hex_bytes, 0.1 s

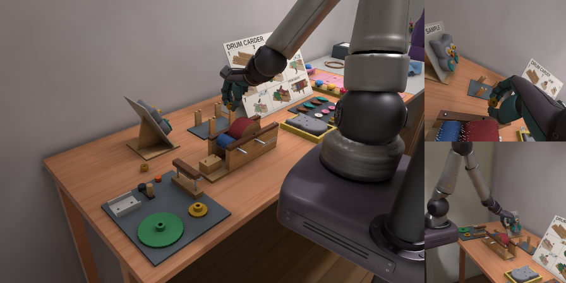R 58 405 891, -12 98 18, -40 -21 89, 16, tips 15 32 124, 24 63 125, 6 63 125, -10 41 57, -21 40 52. Base. Camera 556, 0 52 86, 100 0 0

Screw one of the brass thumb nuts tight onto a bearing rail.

74E7BE7BB8357EF79BFB4800800800800800800800800800800800800800800800800800800
